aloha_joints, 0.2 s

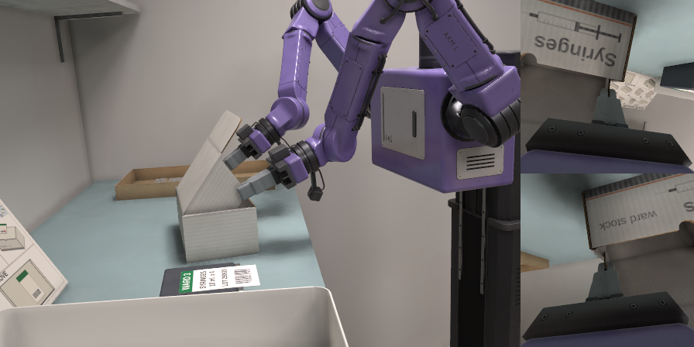R joints 153 18 30 134 -117 -56 147, 523 -140 132, 83 -3 -56, 5 100 2, 3. L joints 150 1 33 133 -122 -70 173, 517 84 129, 93 -1 -37, 0 100 -3, 2. Torso joints 692. Base. Camera 706 1081 391, -21 -95 -22, -97 23 -7
[2.619, 0.013, 0.584, 2.326, -2.128, -1.218, 3.012, 0.02, 2.672, 0.308, 0.516, 2.335, -2.049, -0.970, 2.562, 0.03, 0.692, 0.000, 0.000, 0.000]

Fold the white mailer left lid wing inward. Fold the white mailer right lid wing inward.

[2.620, 0.013, 0.586, 2.325, -2.125, -1.219, 3.009, 0.00, 2.672, 0.308, 0.516, 2.335, -2.049, -0.970, 2.562, 0.21, 0.691, 0.000, 0.000, 0.000]
